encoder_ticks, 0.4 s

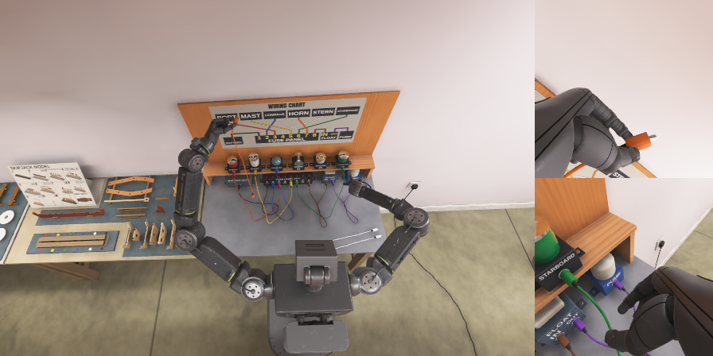R joints 104 52 -122 100 59 -55 148, 613 -271 181, 43 47 -77, 34 -87 -34, 12, tips 12 22 105, 13 57 105, 6 37 62, -8 33 55, -18 33 50. L joints 125 53 -75 70 120 -46 78, 565 246 779, 25 -97 8, -97 -25 0, 3, tips 12 -28 105, 13 -48 106, 5 -38 52, -8 -36 47, -18 -36 43. Torso joints 752. Base. Camera -111 94 1538, 50 4 -87, -2 -100 -6
3237,2643,660,3183,2718,1422,3731,12,12,22,105,13,57,105,6,37,62,-8,33,55,-18,33,50,3470,2656,1197,2843,3415,1529,2934,3,12,-28,105,13,-48,106,5,-38,52,-8,-36,47,-18,-36,43,752,0,0,2048

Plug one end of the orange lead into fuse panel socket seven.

3237,2644,660,3184,2718,1422,3731,12,12,22,105,13,56,105,6,37,62,-8,33,55,-18,33,50,3471,2655,1197,2842,3413,1531,2937,0,14,-40,101,15,-35,101,5,-38,53,-9,-35,47,-18,-35,43,752,0,0,2048
